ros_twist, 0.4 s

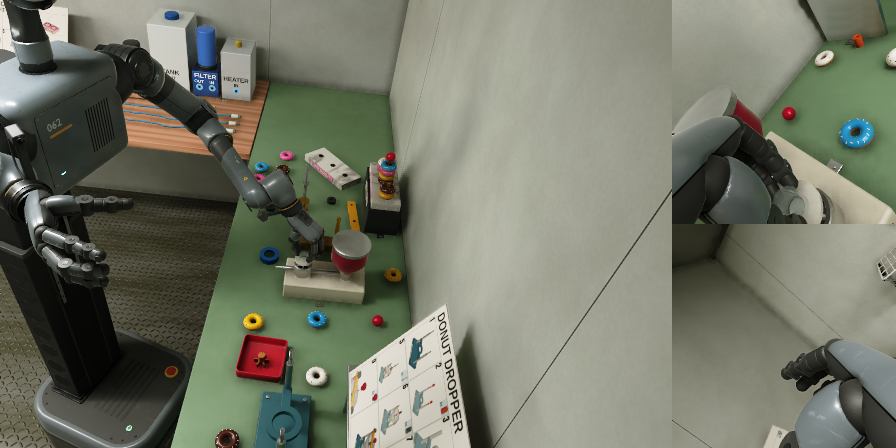R 488 -323 663, 93 37 -3, 37 -93 1, 96, tips 17 -13 122, 29 106 123, 6 107 125, -18 107 121. L 563 263 130, 1 0 -100, -100 4 -1, 20, tips 17 -25 123, 25 -62 125, 6 -60 124, -13 -42 57. Base. Camera 912 -717 1171, -20 73 -66, 92 36 12

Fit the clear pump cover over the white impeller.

right_twist: {linear: {x: 0.000, y: 0.000, z: 0.000}, angular: {x: 0.00, y: 0.00, z: 0.00}}
right_gripper: {position: 0.096}
right_thumb: {thumb_x: 0.000, thumb_y: 0.000, thumb_z: 0.000}
right_index: {index_x: 0.000, index_y: 0.000, index_z: 0.000}
right_middle: {middle_x: 0.000, middle_y: 0.000, middle_z: 0.000}
right_ring: {ring_x: 0.000, ring_y: 0.000, ring_z: 0.000}
left_twist: {linear: {x: 0.000, y: -0.001, z: -0.023}, angular: {x: 0.00, y: 0.00, z: 0.00}}
left_gripper: {position: 0.005}
left_thumb: {thumb_x: 0.000, thumb_y: 0.000, thumb_z: 0.000}
left_index: {index_x: 0.000, index_y: 0.000, index_z: 0.000}
left_middle: {middle_x: 0.000, middle_y: 0.000, middle_z: 0.000}
left_ring: {ring_x: 0.000, ring_y: 0.000, ring_z: 0.000}
cmd_vel: {linear: {x: 0.000, y: 0.000}, angular: {z: 0.000}}
